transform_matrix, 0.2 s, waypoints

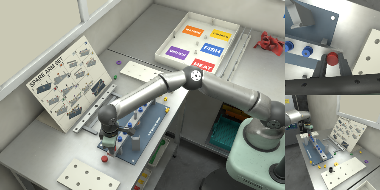R 592 391 76, 0 0 -100, -37 93 0, 25. Camera 181 891 1089, 32 -60 -73, -88 -48 0
matrix: -0.930 -0.367 0.000 0.592 -0.367 0.930 0.001 0.391 0.000 0.001 -1.000 0.076; gripper: 0.025

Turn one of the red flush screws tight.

matrix: -0.996 -0.084 0.000 0.592 -0.084 0.996 0.001 0.391 0.000 0.001 -1.000 0.076; gripper: 0.018
